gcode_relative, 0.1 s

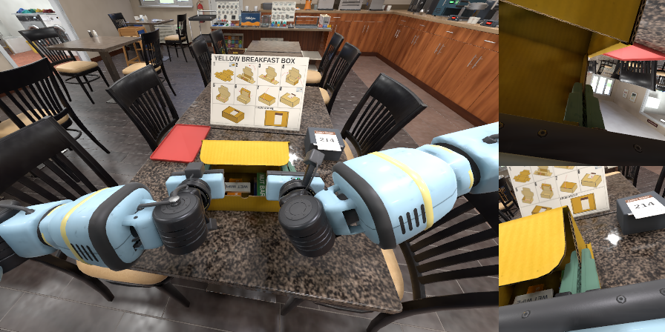R 561 -95 895, 95 -3 -30, -4 -100 -2, 2. L 563 112 896, 95 4 -31, -5 100 -3, 2. Base. Head 0 44. Camera 224 0 1220, 72 0 -69, 0 -100 0

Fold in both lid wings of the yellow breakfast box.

T1 G91 G1 X-0.5 Y-1.5 Z-0.2 A0.0 B-0.6 C-0.1 S0.2
T2 G91 G1 X-0.5 Y0.1 Z-1.0 A0.0 B-0.5 C-0.1 S0.0
